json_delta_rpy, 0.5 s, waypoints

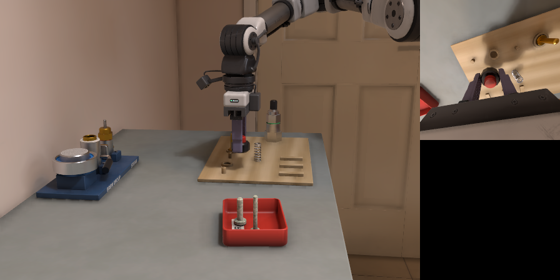R 588 -20 65, 0 0 -100, -6 -100 0, 39. Base. Camera 474 1038 360, 16 -95 -26, -99 -16 -2

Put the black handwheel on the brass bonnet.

{"arm": {"position": {"x": 189.1, "y": -8.3, "z": 60.9}, "rotation": {"roll": 0.0, "pitch": -0.1, "yaw": 0.0}, "grip": 0.26}}
